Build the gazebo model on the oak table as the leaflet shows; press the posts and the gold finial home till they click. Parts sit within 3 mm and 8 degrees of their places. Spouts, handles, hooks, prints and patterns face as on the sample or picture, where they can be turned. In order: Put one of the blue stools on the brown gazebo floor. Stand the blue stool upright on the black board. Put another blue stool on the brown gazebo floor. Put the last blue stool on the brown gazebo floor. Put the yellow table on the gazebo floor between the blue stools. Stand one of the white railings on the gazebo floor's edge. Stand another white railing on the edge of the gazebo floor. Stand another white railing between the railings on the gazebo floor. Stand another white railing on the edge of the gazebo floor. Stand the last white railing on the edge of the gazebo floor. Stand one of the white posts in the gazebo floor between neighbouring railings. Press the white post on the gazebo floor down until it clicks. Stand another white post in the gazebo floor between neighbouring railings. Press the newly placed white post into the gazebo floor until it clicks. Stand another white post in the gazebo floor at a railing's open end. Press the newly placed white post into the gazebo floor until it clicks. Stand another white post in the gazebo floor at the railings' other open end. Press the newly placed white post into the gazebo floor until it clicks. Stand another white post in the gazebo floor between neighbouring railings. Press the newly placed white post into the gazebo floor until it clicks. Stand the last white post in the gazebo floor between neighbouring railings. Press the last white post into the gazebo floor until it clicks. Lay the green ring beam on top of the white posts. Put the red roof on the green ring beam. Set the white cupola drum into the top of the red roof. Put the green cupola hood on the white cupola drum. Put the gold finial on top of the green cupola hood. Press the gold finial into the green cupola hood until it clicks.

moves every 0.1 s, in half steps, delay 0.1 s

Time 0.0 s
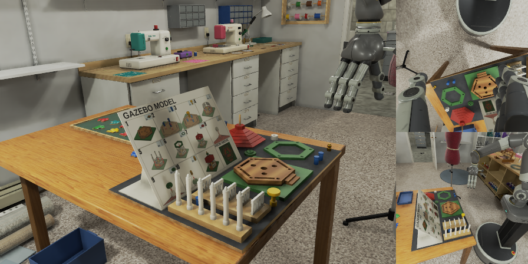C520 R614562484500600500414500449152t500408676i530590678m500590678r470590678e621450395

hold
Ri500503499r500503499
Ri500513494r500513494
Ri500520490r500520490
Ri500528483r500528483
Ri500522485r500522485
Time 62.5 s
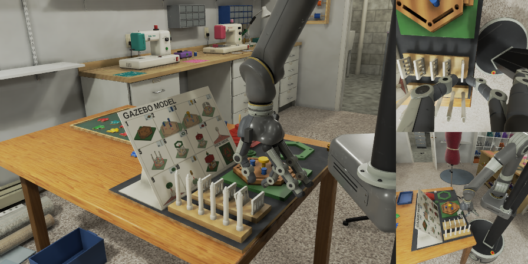C520 R538605450500600501578501438017t500479676i530619662m500519678r470623659e577456407

R501508502i500503497e494504508
R502502499i500503497e499500502
Re501500502
hold
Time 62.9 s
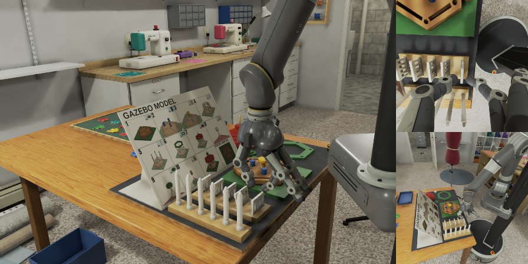C520 R538607450500600500578500437018t500478676i530616664m500519678r470625657e575456408

R500504500
R500512500
R500522500
R500530500
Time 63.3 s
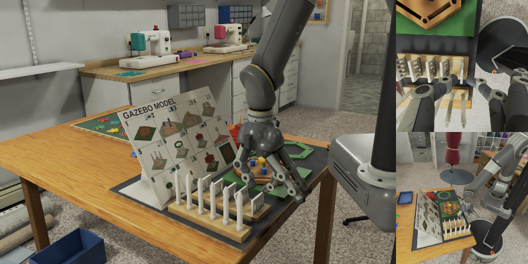C520 R538609450500600500578500437018t500478676i530616665m500519678r470625657e574457408

R500530500500502500500
R500524500
R500516500
hold
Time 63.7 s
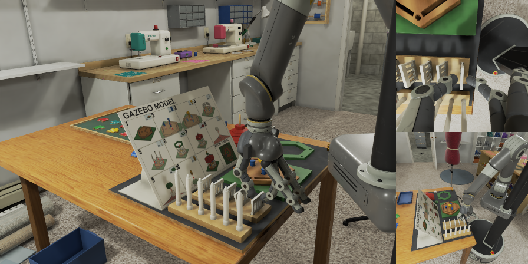C520 R538615450500600500577500436018t500478676i530616665m500519678r470625657e568460410

hold
hold
Rt500505500i500509492m500496500
hold
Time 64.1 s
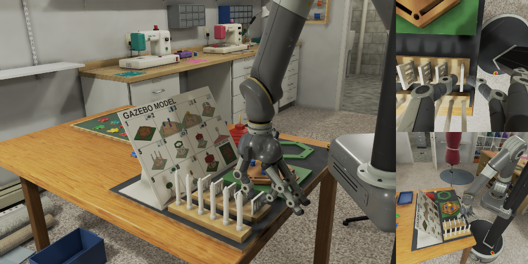C520 R538616450500600500577500436018t500479676i530616665m500519678r470625657e567461411

Rt500505500m500496500
Rt500505500m500496500
Rt500505500m500496500
Rt500505500m500496500
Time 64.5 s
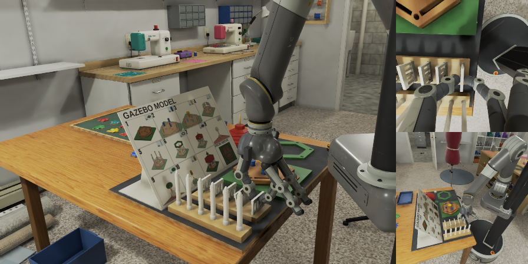C520 R538616450500600500577500436007t500484676i530620661m500514678r470625657e568461411

Rt500501500m500499500
Rt500502499i500504497m500495498r500499501
Rt500505497i500501500m500491496r500494505
Rt500507497i500495504m500488495r500493506
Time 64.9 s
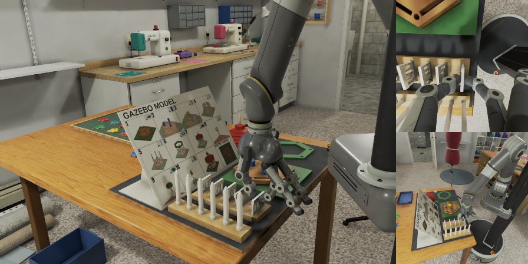C520 R538616450500600500577500436004t500486676i530622660m500513678r470624657e568461411

Rt500507497i500491507r500492506
Ri500491507r500492506
Rt500507497i500494504r500492506
Rr500492505
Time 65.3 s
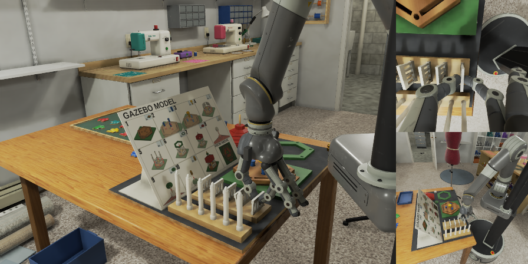C520 R538616450500600500577500436002t500487676i530610669m500512677r470614665e568461411

Ri500499501r500492505
R500494500r500492505
R502482499r500492505
R503472503500496500500r500492505
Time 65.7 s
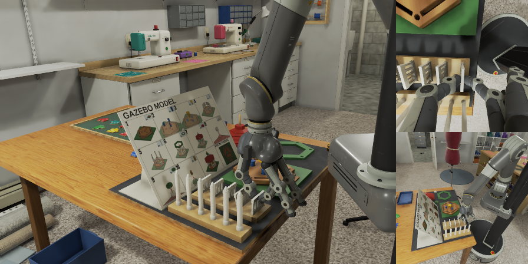C520 R538615450500600500577500436002t500487675i530607671m500512677r470605671e568460411

R506468513500488500500
R510474522499480498500
R515484531499472498500
R518490536499468498500
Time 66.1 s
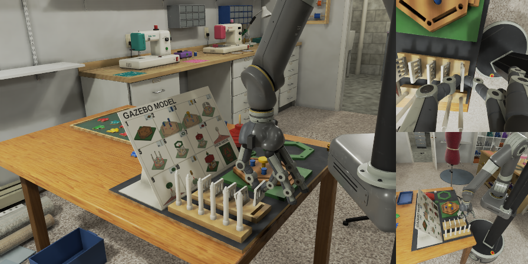C520 R540609453500600500584500446002t500487675i530608670m500512677r470598675e574457411

R519492538499466498500
R517492539499466498500
R512490542499466498500
R507490548499466498500
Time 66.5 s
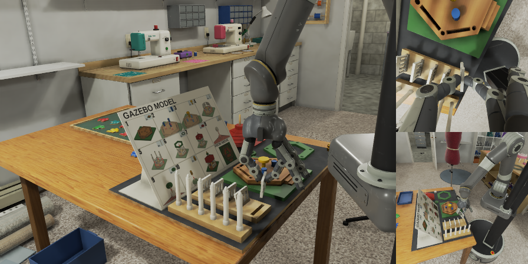C520 R544607462502600499595498470002t500487675i530608670m500512677r470598675e576456417

R504492551499466498500
R497492555499468498500
R489492559501468498500
R483492565501466498500
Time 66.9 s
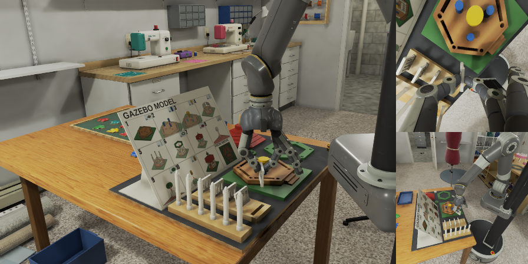C520 R544605474503600500600497495002t500487675i530608670m500512677r470598676e575457423

R477492569499466498500
R476492571499468498500
R476492571502468499500
R478496562502470499500
